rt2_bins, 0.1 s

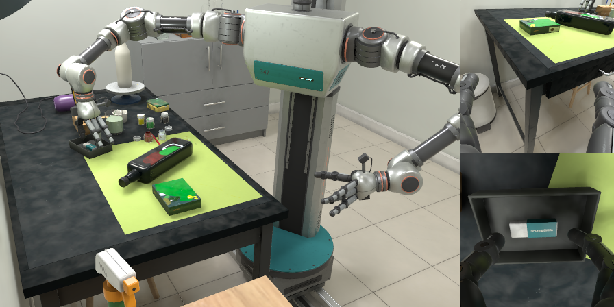R 516 -587 45, 1 2 -100, 16 99 2, 71, tips 0 -47 145, 23 99 132, 0 42 147, -23 99 132. L 442 266 72, 45 -87 -17, -89 -46 0, 126, tips 0 76 145, 23 -103 129, 0 -74 147, -23 -103 129. Base. Camera 1539 576 716, -78 -44 -44, -50 86 2

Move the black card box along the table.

0 128 128 130 129 127 150 115 128 128 128 128 128 128 128 128 128 128 128 128 128 128 128 128 128 128 0 128 128 128 128 128 128 128 128 128 128 128 128 128 128 128
